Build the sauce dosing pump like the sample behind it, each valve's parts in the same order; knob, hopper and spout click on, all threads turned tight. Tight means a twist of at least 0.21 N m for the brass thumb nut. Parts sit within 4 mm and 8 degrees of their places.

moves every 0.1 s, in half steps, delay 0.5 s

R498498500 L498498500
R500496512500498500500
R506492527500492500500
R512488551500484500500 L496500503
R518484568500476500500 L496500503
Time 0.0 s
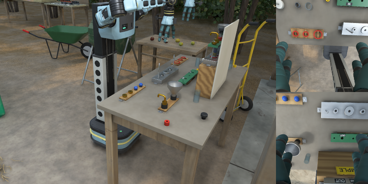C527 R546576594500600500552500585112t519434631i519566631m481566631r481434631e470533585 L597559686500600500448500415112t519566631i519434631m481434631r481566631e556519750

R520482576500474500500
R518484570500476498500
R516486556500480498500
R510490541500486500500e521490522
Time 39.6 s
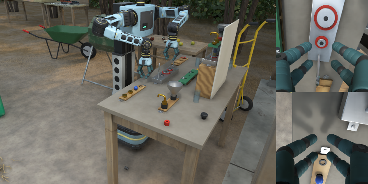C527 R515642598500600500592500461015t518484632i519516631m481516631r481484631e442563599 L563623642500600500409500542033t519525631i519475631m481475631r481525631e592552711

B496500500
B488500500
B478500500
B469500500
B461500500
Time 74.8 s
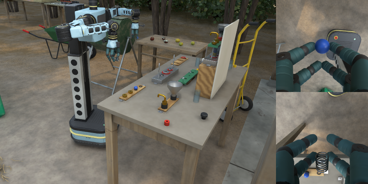C527 R460618616500600500553501585015t518484631i519516631m481515631r481485631e389571588 L496618778500600500488500401019t519518631i519482631m481493627r481507627e447569837

hold
hold
R515504495
R538512488
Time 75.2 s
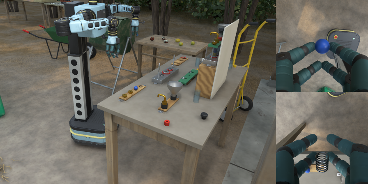C527 R460612616500600500553500585015t518484631i519516631m481515631r481485631e389563588 L496612778500600500488500401019t519518631i519482631m481493627r481507627e447561837

R567524478
R590532471
R611540465502502498500
R626546460
R636550456
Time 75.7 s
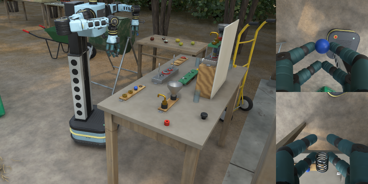C527 R460611615500600500553501585015t518484631i519516631m481515631r481485631e389562588 L496611778500600500488500401019t519518631i519482631m481493627r481507627e447560837

R638554455500502498500
R636558458e629504533
R631566461e627510541
R612578469
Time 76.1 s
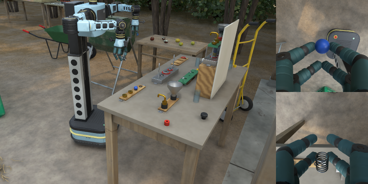C527 R475617611499600500553500584015t518484631i519516631m481515631r481485631e403559586 L496611778500600500488500401019t519518631i519482631m481493627r481507627e447560837

R587588476
R552590487
R527582492
R509564496
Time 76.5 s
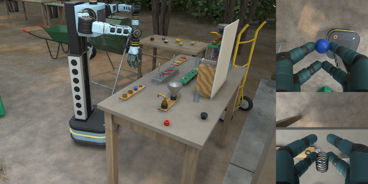C527 R499626603498600501555500584015t518484631i519516631m481515631r481485631e425559589 L496611778500600500488500401019t519518631i519482631m481493627r481507627e447560837

R502548498m500469483
R498530500
R498516500
hold
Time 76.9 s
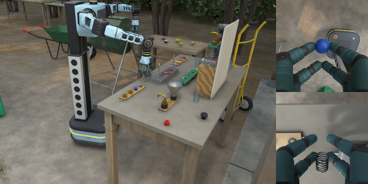C527 R516641598498600501555500584015t518484631i519516631m481515631r481485631e443564597 L496611778500600500488500401019t519518631i519482631m481493627r481507627e447560837

hold
hold
hold
hold
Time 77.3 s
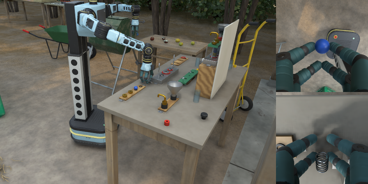C527 R517651598499600501555500584015t518484631i519516631m481515631r481485631e446569599 L496611778500600500488500401019t519518631i519482631m481493627r481507627e447560837

R496498501r500532483
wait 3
R498482500
R496466501
R482446502500506500500
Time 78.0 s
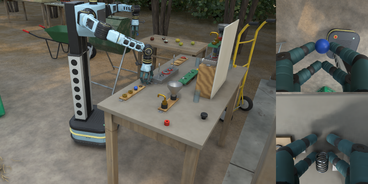C527 R517652598500600500555500584015t518484631i519516631m481515631r481485631e446569599 L496611778500600500488500401019t519518631i519482631m481493627r481507627e447560837

R464436501500516500500e461466471
R429432500500536500500r500531483e426460456
R398434501500556500500e398466450
R380440502500574500500e380474451
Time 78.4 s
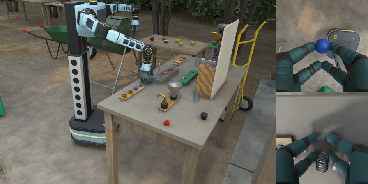C527 R517651598500600500555500584015t518484631i519516631m481515631r481485631e445569599 L496611778500600500488500401019t519518631i519482631m481493627r481507627e447560837

R378444503502582502500e380484463
R382446504502586502500
R388448503502588502500
R388450503500588502500
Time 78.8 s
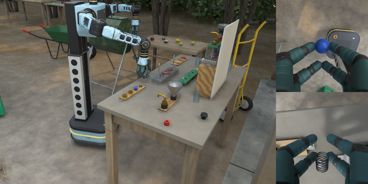C527 R510640598500600500565500576015t518484631i519516631m481515631r481485631e438563594 L496611778500600500488500401019t519518631i519482631m481493627r481507627e447560837

R388448503500588502500
R386448503500584502500
R390450502502576502500
R404456501502562502500e405516524
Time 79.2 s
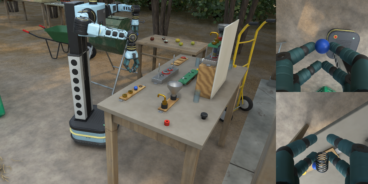C527 R489630598501600500593499536015t518484631i519516631m481515631r481485631e417560587 L496611778500600500488500401019t519518631i519482631m481493627r481507627e447560837

R421464502502546502500e423518524
R439472502501532504500e447516519
R455480501501520504500
R472488502500512502500
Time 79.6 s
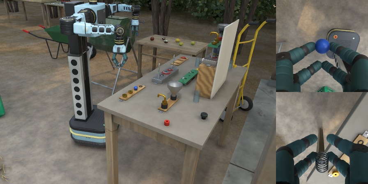C527 R470621599501600499599498485015t518484631i519516631m481515631r481485631e396561587 L496611778500600500488500401019t519518631i519482631m481493627r481507627e447560837

R484492501
hold
R496498501
hold
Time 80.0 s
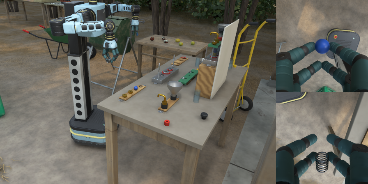C527 R456615599501600500591499459015t518484631i519516631m481515631r481485631e381563591 L496611778500600500488500401019t519518631i519482631m481493627r481507627e447560837

hold
hold
Rm500470484
hold
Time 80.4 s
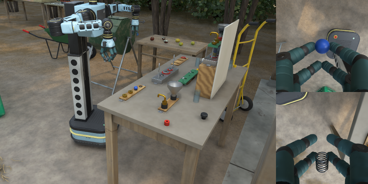C527 R454614599500600500590500456015t518484631i519516631m481515631r481485631e378564592 L496611778500600500488500401019t519518631i519482631m481493627r481507627e447560837

B502500500
B504500499
B506500499
B507500499
Lt500490496i500513495 B508500499
B509499499
B510499499
B510499499
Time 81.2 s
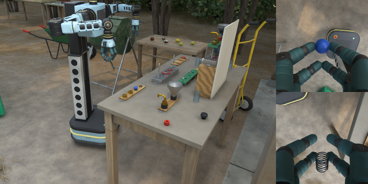C527 R454614599501600500590500456015t518484631i519516631m481515631r481485631e378564592 L497611777500600500488500401019t519518631i519482631m481493627r481507627e448560836

Rr500530483 Lt500492498 B510500499
B510500499
B511500499
B510499498
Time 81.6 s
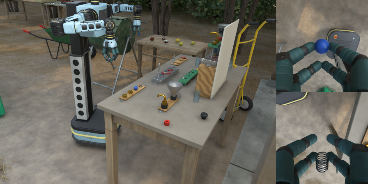C527 R458614598500600500589500455015t518484631i519516631m481515631r481485631e381564591 L501611776500600500488500401019t519517631i519482631m481493627r481507627e452560836

B509499498
B508499499
B507500500
B506500500
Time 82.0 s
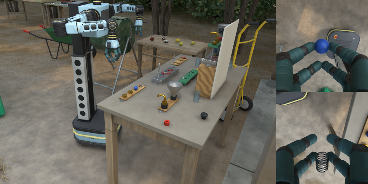C527 R462614597500600500589500455015t518484631i519516631m481515631r481485631e385564590 L505611775500600500488500401020t519517631i519482631m481493627r481507627e456560834

B504500499
L498500502 B503500499
hold
hold
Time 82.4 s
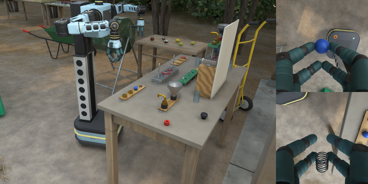C527 R465614595500600500589500455015t518484631i519516631m481515631r481485631e388564589 L509611773500600500487500401020t519517631i519482631m481493627r481507627e461560833

B502499500
B504499500
B506500499
B507500499
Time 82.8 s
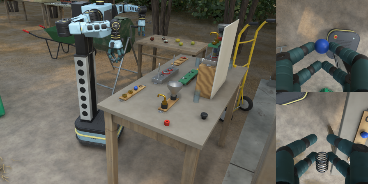C527 R466614595500600500589500455015t518484631i519516631m481515631r481485631e390564589 L511611773500600500487500401020t519517631i519482631m481493627r481507627e463560833

B508500499
B509499499
B510499499
B511499499
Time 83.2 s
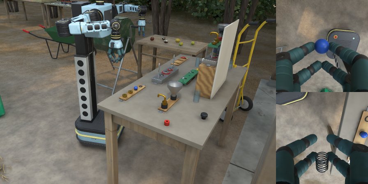C527 R467614594501600500589500455015t518484631i519516631m481515631r481485631e391564589 L512611773500600500487500401020t519517631i519482631m481493627r481507627e464560832

B511500499
B510500498
B509499498
B509499499
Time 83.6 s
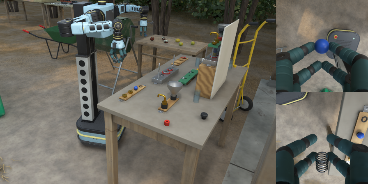C527 R470614593500600500589500454015t518484631i519516631m481515631r481485631e393564588 L516611772500600500487500401020t519517631i519482631m481493627r481507627e467560831

B509500499
B507500499
B506500499
B504499500
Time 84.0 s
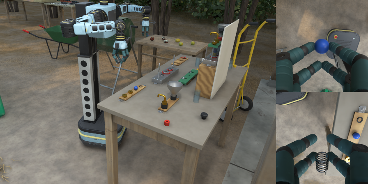C527 R474614592500600500589500454015t518484631i519516631m481515631r481485631e397564587 L520611770500600500486500401020t519517631i519482631m481493627r481507627e472560830

hold
hold
B501500500
B503500499
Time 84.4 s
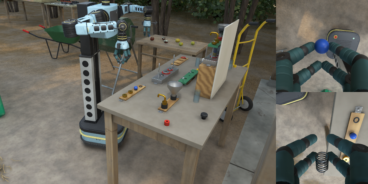C527 R477614591500600500589500454015t518484631i519516631m481515631r481485631e400564586 L524611769500600500486500401020t519517631i519482631m481493627r481507627e476560829

B505500499
Rm500471485 B506500499
B507500499
Rr500529483 B508500499
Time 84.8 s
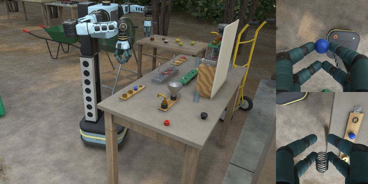C527 R477614591500600500589500454015t518484631i519516631m481515631r481485631e401564586 L524611768500600500486500401020t519517631i519482631m481493627r481507627e477560828

B510499499
B510499499
Rr500529483 B510499499
B510500499
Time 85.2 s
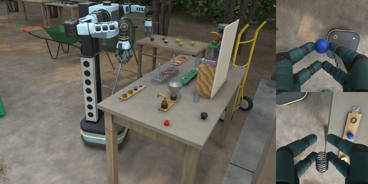C527 R479614590500600500588500453015t518484631i519516631m481515631r481485631e403564585 L527611768500600500486500401020t519517631i519482631m481493627r481507627e479560828

B511500499
B510500499
B509499499
Rr500529484 B508499499
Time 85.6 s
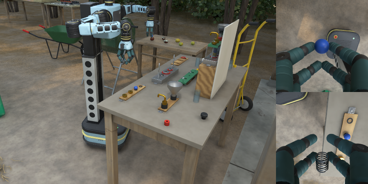C527 R483614589500600500588500453015t518484631i519516631m481516631r481485631e406564584 L530611766500600500485500401020t519517631i519482631m481493627r481507627e483560826

Rm500470484 B508499499
B506500499
B505500499
hold
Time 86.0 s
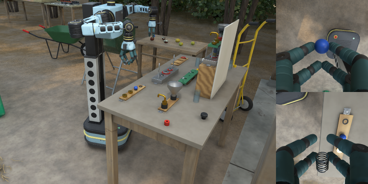C527 R487614588500600500588500453015t518484631i519516631m481516631r481485631e410564583 L535611765500600500485500401020t519517631i519482631m481493627r481507627e487560825

hold
B501500500
B502500500
Rr500528485 B504500499
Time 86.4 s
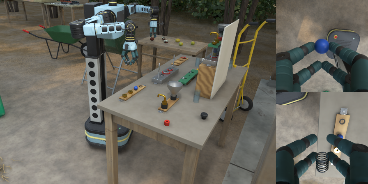C527 R489614586500600500588500453015t518484631i519516631m481516631r481485631e412564582 L538611763500600500485500401020t519517631i519482631m481493627r481507627e491560824

B505500499
B507499499
B508499499
B509499499
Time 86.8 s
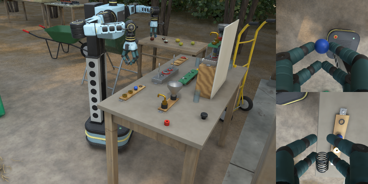C527 R489614586501600500588500452015t518484631i519516631m481516631r481485631e413564582 L538611763500600500485500401020t519517631i519482631m481493627r481507627e492560824

B510500499
B510500499
B510500499
B510499499
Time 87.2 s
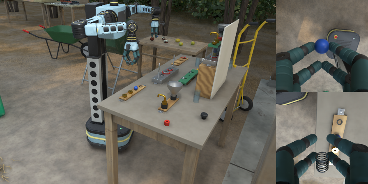C527 R492614585500600500588500452015t518484631i519516631m481516631r481485631e415564582 L541611762500600500484500401020t519517631i519482631m481493627r481507627e494560823

Rr500528486 B511499499
B510499498
B509500498
B508500499
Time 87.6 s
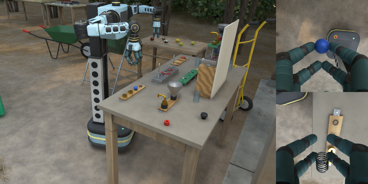C527 R495614584500600500588500452015t518484631i519516631m481516631r481485631e418564581 L545611761500600500484500401020t519517631i519482631m481493627r481507627e498560822

B507500500
B505499500
B503499499
hold
